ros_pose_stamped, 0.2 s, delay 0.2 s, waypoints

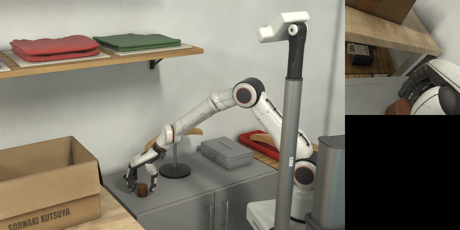R 501 551 39, -1 -1 -100, 41 91 -1, 64, tips 21 24 176, 29 109 178, 5 109 178, -18 110 173, -39 112 155. Base. Camera -1252 820 983, 92 -22 -32, -23 -97 -1
pose: {position: {x: 0.5012, y: 0.5514, z: 0.0389}, orientation: {x: -0.208, y: -0.978, z: 0.005, w: 0.006}}
gripper: {position: 0.0638}
thumb: {thumb_x: 0.0210, thumb_y: 0.0237, thumb_z: 0.1764}
index: {index_x: 0.0295, index_y: 0.1088, index_z: 0.1778}
middle: {middle_x: 0.0052, middle_y: 0.1089, middle_z: 0.1780}
ring: {ring_x: -0.0180, ring_y: 0.1101, ring_z: 0.1728}
little: {little_x: -0.0391, little_y: 0.1124, little_z: 0.1553}
base: {forward: 0.0000, left: 0.0000, turn_left: 0.000}

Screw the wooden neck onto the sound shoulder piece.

pose: {position: {x: 0.5012, y: 0.5514, z: 0.0390}, orientation: {x: -0.208, y: -0.978, z: 0.005, w: 0.006}}
gripper: {position: 0.0359}
thumb: {thumb_x: 0.0211, thumb_y: 0.0382, thumb_z: 0.1764}
index: {index_x: 0.0295, index_y: 0.0962, index_z: 0.1778}
middle: {middle_x: 0.0052, middle_y: 0.0949, middle_z: 0.1780}
ring: {ring_x: -0.0180, ring_y: 0.0952, ring_z: 0.1729}
little: {little_x: -0.0391, little_y: 0.0999, little_z: 0.1553}
base: {forward: 0.0002, left: 0.0003, turn_left: 0.000}
